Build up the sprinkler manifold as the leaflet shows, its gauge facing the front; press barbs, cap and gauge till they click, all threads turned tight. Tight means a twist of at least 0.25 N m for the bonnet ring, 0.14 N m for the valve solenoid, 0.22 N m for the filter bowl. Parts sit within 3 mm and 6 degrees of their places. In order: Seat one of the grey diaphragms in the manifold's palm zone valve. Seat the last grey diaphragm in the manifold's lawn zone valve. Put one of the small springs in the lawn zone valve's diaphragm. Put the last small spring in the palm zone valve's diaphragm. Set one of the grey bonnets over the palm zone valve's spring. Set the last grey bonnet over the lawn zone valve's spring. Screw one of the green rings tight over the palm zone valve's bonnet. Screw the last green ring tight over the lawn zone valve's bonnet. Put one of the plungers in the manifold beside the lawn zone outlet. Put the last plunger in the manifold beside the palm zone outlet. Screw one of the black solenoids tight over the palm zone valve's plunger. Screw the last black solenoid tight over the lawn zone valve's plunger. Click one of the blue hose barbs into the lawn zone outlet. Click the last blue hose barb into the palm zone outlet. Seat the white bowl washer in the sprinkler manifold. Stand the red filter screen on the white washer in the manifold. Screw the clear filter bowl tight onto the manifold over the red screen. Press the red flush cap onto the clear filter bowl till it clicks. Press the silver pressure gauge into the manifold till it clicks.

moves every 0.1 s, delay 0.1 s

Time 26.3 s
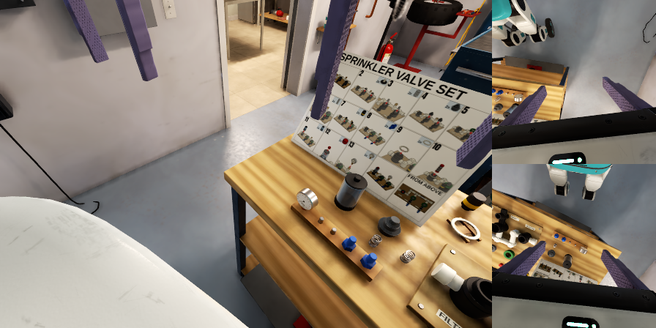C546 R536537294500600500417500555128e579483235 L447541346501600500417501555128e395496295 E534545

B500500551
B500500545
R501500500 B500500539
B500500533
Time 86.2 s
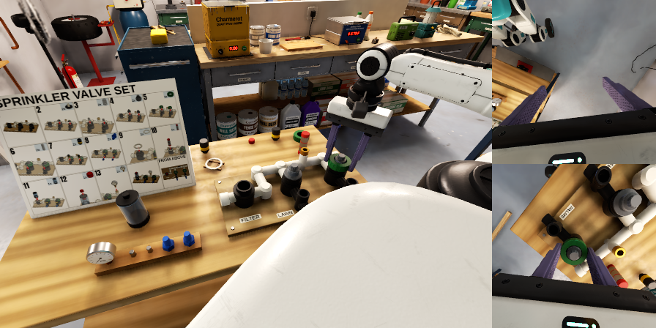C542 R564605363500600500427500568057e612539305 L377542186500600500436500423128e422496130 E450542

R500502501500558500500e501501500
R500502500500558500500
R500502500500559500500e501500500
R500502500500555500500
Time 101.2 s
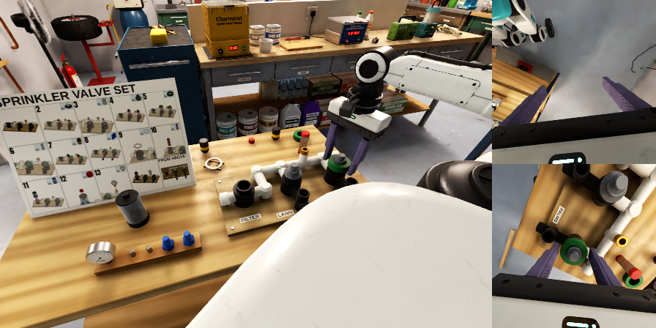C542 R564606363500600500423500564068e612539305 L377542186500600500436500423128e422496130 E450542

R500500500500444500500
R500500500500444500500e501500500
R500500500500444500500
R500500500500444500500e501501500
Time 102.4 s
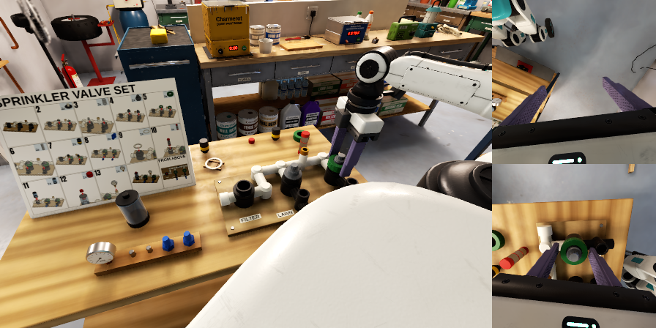C542 R564606363500600500532500405068e612539305 L377542186500600500436500423128e422496130 E450542

R500500500500444500500
R500500500500444500500e501500500
R500500500501444500500
R500500500501444500500e501501500
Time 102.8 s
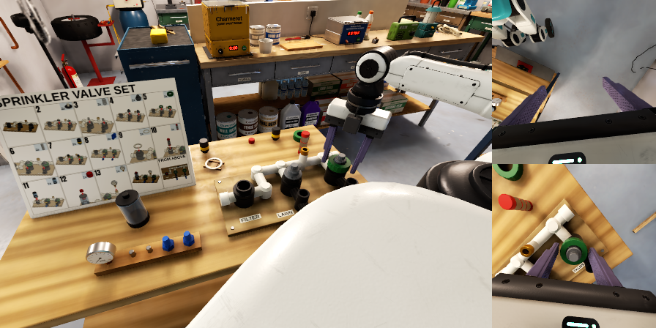C542 R564606363500600500588500453068e612539305 L377542186500600500436500423128e422496130 E450542

R500500500500457500500
R500500500500479500500
hold
hold
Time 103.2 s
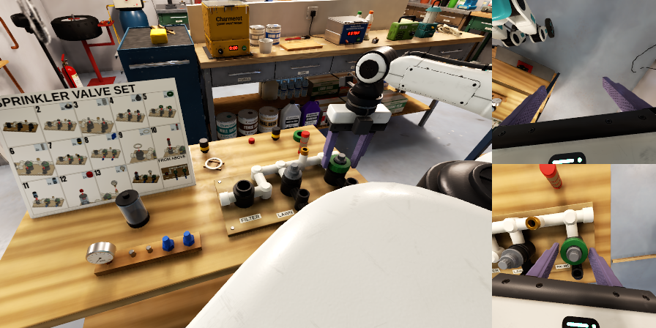C542 R564606363500600500600500502068e612539305 L377542186500600500436500423128e422496130 E450542

R500500500500501500460
R500500500500501500460
R500500500500500500460
hold
R500500500500500500460
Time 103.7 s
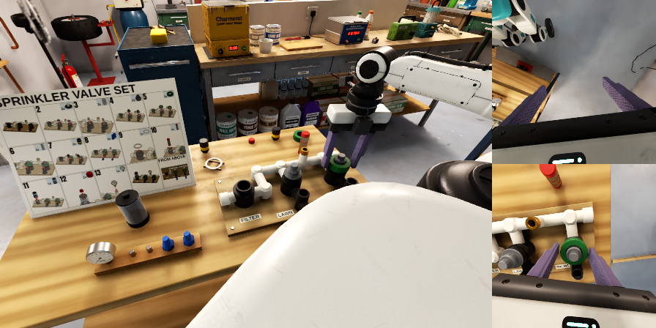C542 R564606363500600500600500502057e612539305 L377542186500600500436500423128e422496130 E450542

R500500500500500500490
R500500500500504500490
R500500500500524500490
R500501500500546500500e501501501
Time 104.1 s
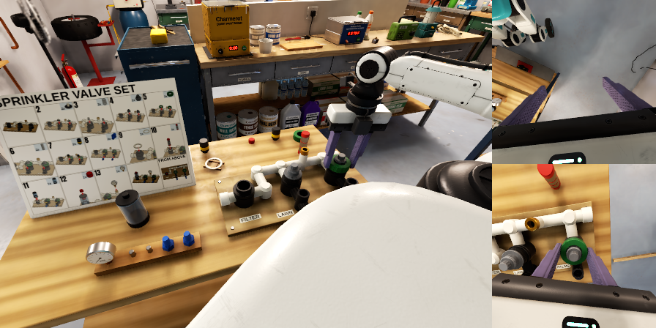C542 R564606363500600500600500494057e612539305 L377542186500600500436500423128e422496130 E450542

R500501500500555500500
R500501500500556500500e501501500
R500501500500556500500
R500500500500556500500e501501500
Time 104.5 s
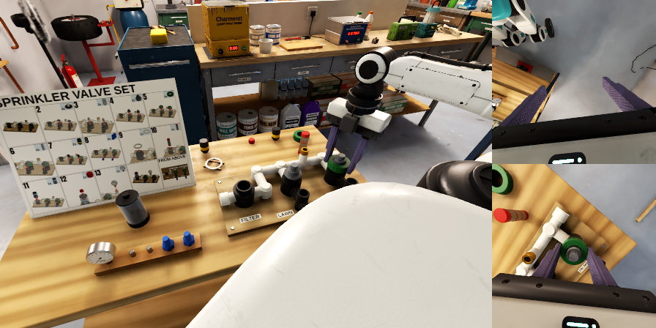C542 R564606363500600500563500423057e612539305 L377542186500600500436500423128e422496130 E450542

R500500500500556500500
R500500500500556501500e501501500
R500500500500556501500
R500500500500556500500e501500500
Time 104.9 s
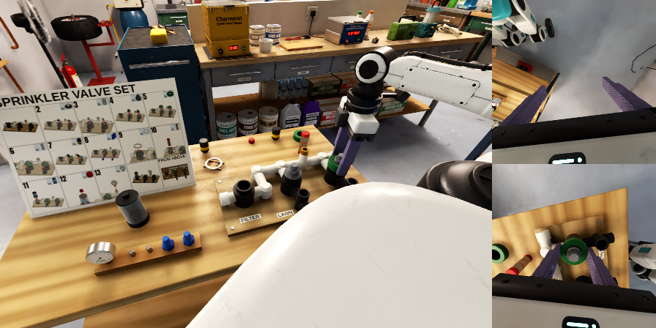C542 R564606363500600500472500404057e612539305 L377542186500600500436500423128e422496130 E450542

R500500500500557500500
R500500500500557500500e501501500
R500500500500556500500
R500500500500556500500e501501500
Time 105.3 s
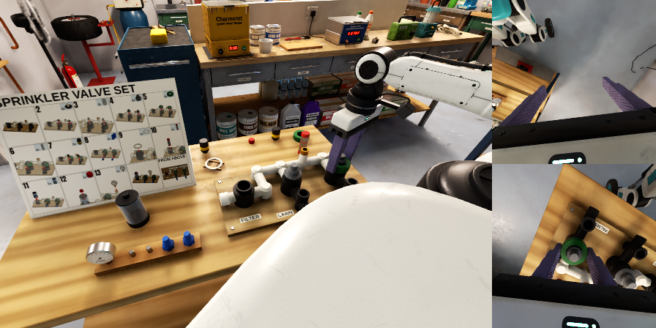C542 R564606363500600500414500450057e612539305 L377542186500600500436500423128e422496130 E450542

R500500500500556500500
R500500500500556500500e501500500
R500500500500556500500
R500500500500556500500e501501500
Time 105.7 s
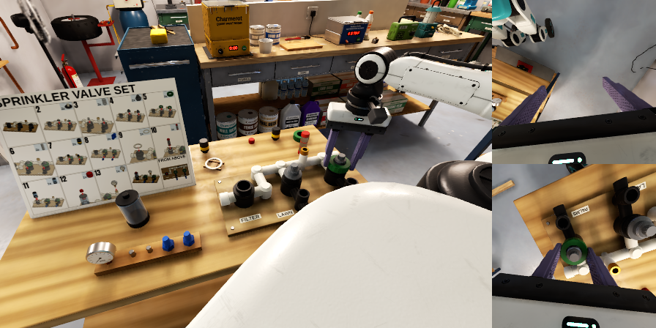C542 R564606363500600500405500532057e612539305 L377542186500600500436500423128e422496130 E450542

R500500500500557500500
R500500500500557500500e501501500
R500500500500556500500
R500500500500553500500
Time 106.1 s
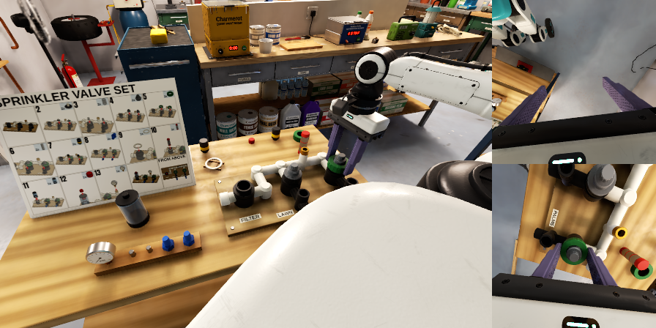C542 R564606363500600500462500593057e612539305 L377542186500600500436500423128e422496130 E450542

R499500500500536501500e501502500
hold
hold
hold
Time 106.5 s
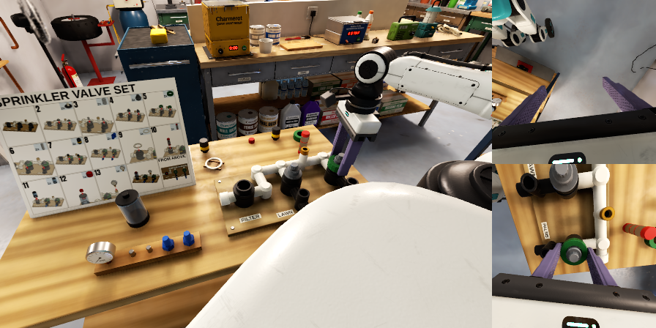C542 R564606363500600500498500600057e612539305 L377542186500600500436500423128e422496130 E450542

R501500500500504500519
hold
hold
hold
hold
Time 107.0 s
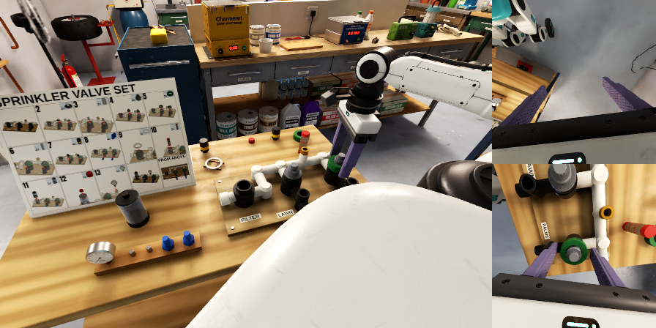C542 R564606363500600500501500600075e612539305 L377542186500600500436500423128e422496130 E450542

hold
R499493499500501500500
R499479500
R500472500500499500500
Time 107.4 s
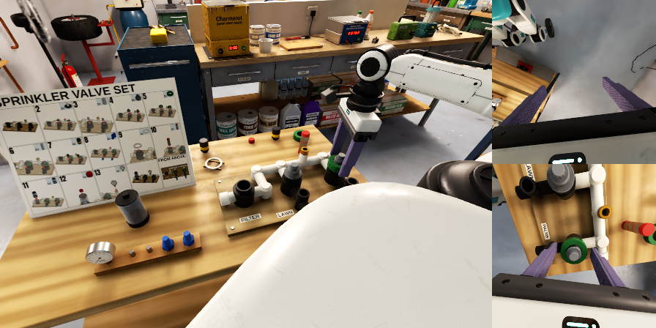C542 R564602363500600500502500600076e612539305 L377542186500600500436500423128e422496130 E450542

R501474500500497500500
R503477507500487500500
R508479518500472499500
R513483529500460499500e491501519
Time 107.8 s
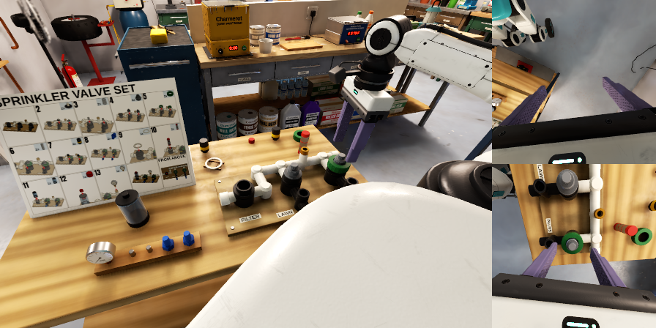C542 R565592365499600500487500599076e612539306 L377542186500600500436500423128e422496130 E450542

R516489537500452500500e487502522
R517496541500449500500e484499523
R516504542501449499500
R515510541501449499500
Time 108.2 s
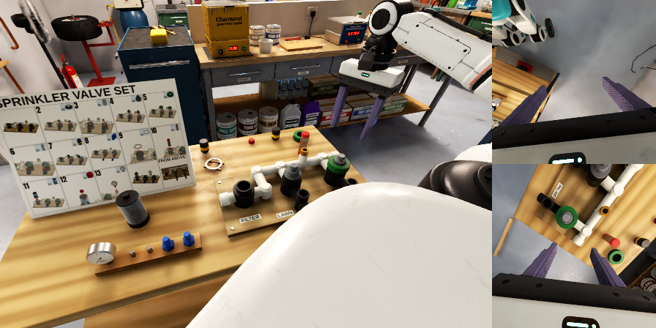C542 R573589384499600499418500558076e604539318 L377542186500600500436500423128e422496130 E450542

R515516540501450499500
R514520539501450499500
R513523537502450499500
R512524535502452500500
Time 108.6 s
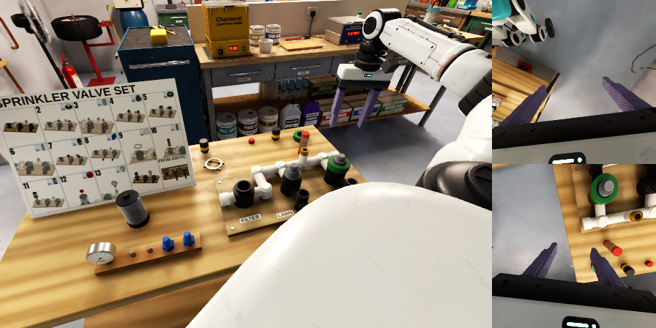C542 R578596399499600499400499494076e597538326 L377542186500600500436500423128e422496130 E450542

R511521531502458499500
R509517526502465499500
R507511516501479499500
R503504507501493499500
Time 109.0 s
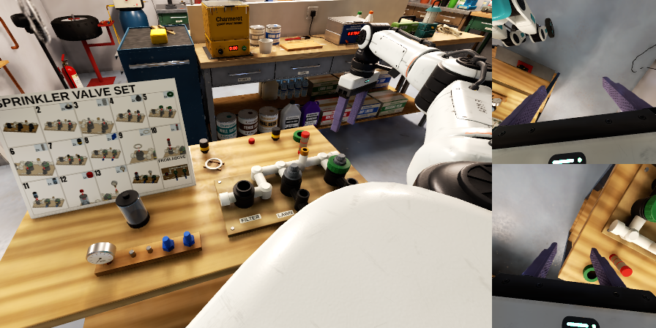C542 R582605411499600499421498438076e583540337 L377542186500600500436500423128e422496130 E450542

hold
R501500500501500499500
hold
hold
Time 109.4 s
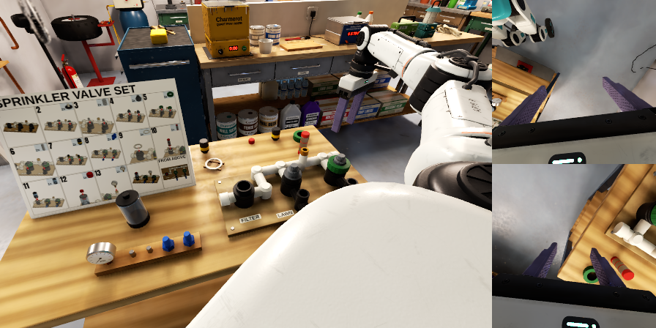C542 R582605411500600500422500437076e583540336 L377542186500600500436500423128e422496130 E450542

hold
B500500508
B500500525
R498499501 L500500499 B500500541
R497499501 B500500548
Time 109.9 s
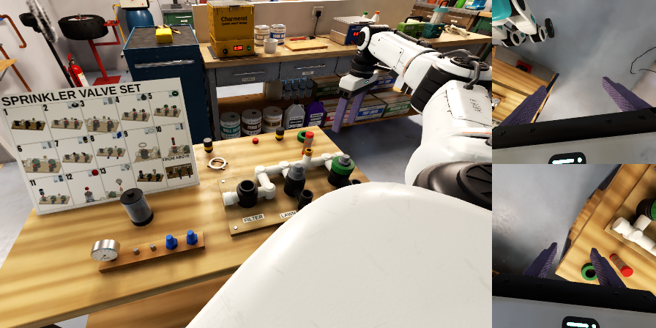C542 R582605411500600500422500438076e583540336 L377542186500600500436500423128e422496130 E450542

B500500544
B500500530
R502501500
R503501499 L500500501
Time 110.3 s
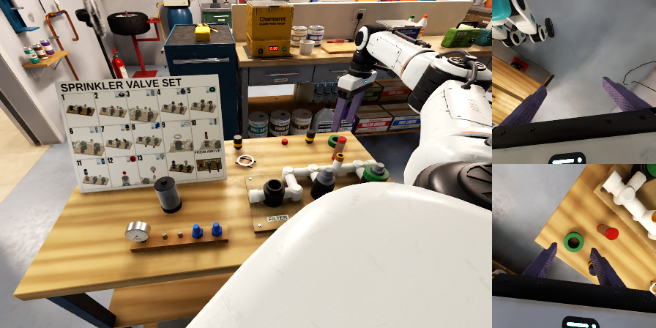C542 R582605412500600500422500438076e583540337 L377542186500600501436501423128e422496130 E450542

R502500500
hold
hold
hold
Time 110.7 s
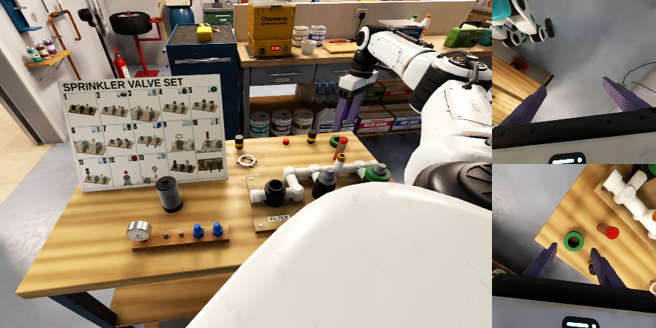C542 R582605412500600500422500438076e583540337 L377542186500600500436500423128e422496130 E450542

hold
R501512500
R501525499
R502532499
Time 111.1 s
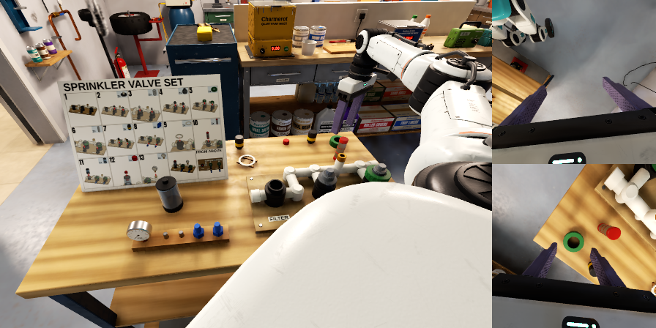C542 R583610411500600500422500438076e583541337 L377542186500600500436500423128e422496130 E450542

R502532500
R501526500
R500519500
R500510500
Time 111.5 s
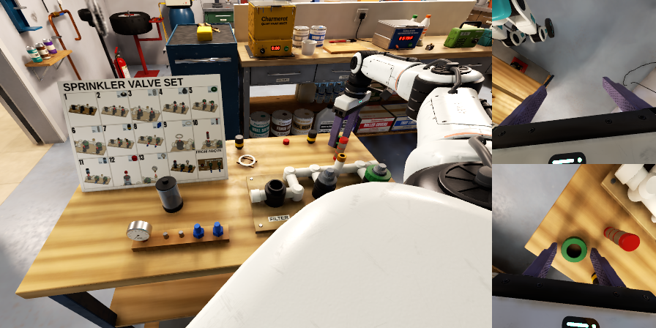C542 R583621411500600500422500438076e582543337 L377542186500600500436500423128e422496130 E450542

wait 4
R500500500500500500460
R500500500500500500460
R500500500500500500460
hold
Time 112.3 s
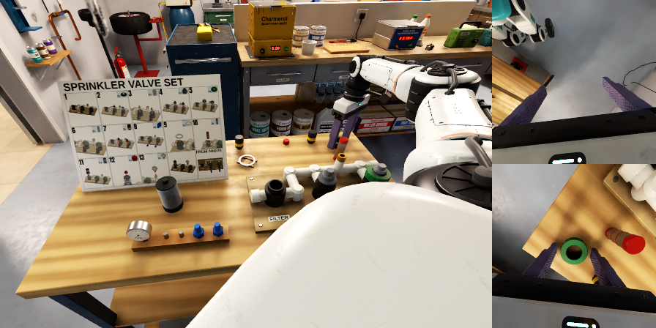C542 R583623411500600500422500438069e582543337 L377542186500600500436500423128e422496130 E450542

R500500500500500500460
R500500500500500500490
R499492500500495500490
R499478501500485500490
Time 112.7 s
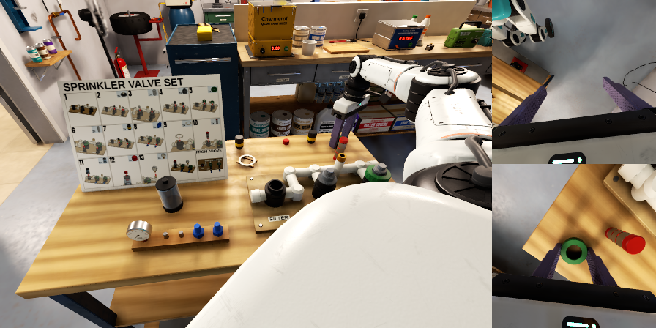C542 R583622411500600500423500437057e582543337 L377542186500600500436500423128e422496130 E450542

R495464500500474500500
R488455498500462500500
R483455490500456500500
R480460479500454500500
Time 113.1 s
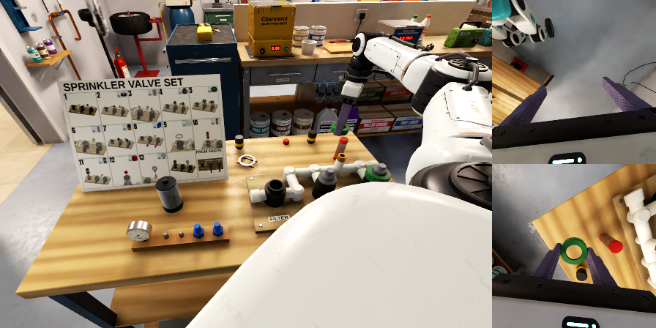C542 R579606411500600500459500409057e584540336 L377542186500600500436500423128e422496130 E450542

R478467469500453500500
R476475461499453500500
R476482456499453500500e525499479
R478488452498453501500e523501477
